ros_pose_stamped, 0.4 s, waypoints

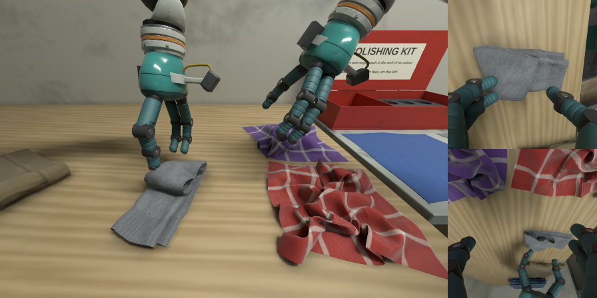R 483 -100 945, 0 50 -86, -100 -1 0, 125, tips 0 -72 145, 12 70 147, -12 70 146. L 428 97 899, -27 7 -96, -94 19 28, 64, tips 0 41 145, 12 -40 147, -12 -40 147. Base. Head 0 33. Camera 197 0 1054, 84 0 -54, 0 -100 0
right_pose: {position: {x: 0.4834, y: -0.0996, z: 0.9450}, orientation: {x: -0.685, y: 0.680, z: 0.185, w: 0.183}}
right_gripper: {position: 0.1252}
right_thumb: {thumb_x: 0.0000, thumb_y: -0.0719, thumb_z: 0.1452}
right_index: {index_x: 0.0115, index_y: 0.0704, index_z: 0.1466}
right_middle: {middle_x: -0.0115, middle_y: 0.0704, middle_z: 0.1463}
left_pose: {position: {x: 0.4281, y: 0.0966, z: 0.8990}, orientation: {x: 0.625, y: -0.768, z: -0.112, w: 0.085}}
left_gripper: {position: 0.0638}
left_thumb: {thumb_x: 0.0000, thumb_y: 0.0407, thumb_z: 0.1455}
left_index: {index_x: 0.0115, index_y: -0.0404, index_z: 0.1467}
left_middle: {middle_x: -0.0115, middle_y: -0.0400, middle_z: 0.1466}
base: {forward: 0.0000, left: 0.0000, turn_left: 0.000}
head: {pan: 0.000, tilt: 0.576}

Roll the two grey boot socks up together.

right_gripper: {position: 0.1255}
right_thumb: {thumb_x: 0.0000, thumb_y: -0.0723, thumb_z: 0.1451}
right_index: {index_x: 0.0115, index_y: 0.0701, index_z: 0.1467}
right_middle: {middle_x: -0.0115, middle_y: 0.0707, middle_z: 0.1462}
left_pose: {position: {x: 0.4369, y: 0.0947, z: 0.8987}, orientation: {x: 0.624, y: -0.765, z: -0.127, w: 0.095}}
left_gripper: {position: 0.0640}
left_thumb: {thumb_x: 0.0000, thumb_y: 0.0409, thumb_z: 0.1455}
left_index: {index_x: 0.0115, index_y: -0.0408, index_z: 0.1468}
left_middle: {middle_x: -0.0115, middle_y: -0.0398, middle_z: 0.1470}
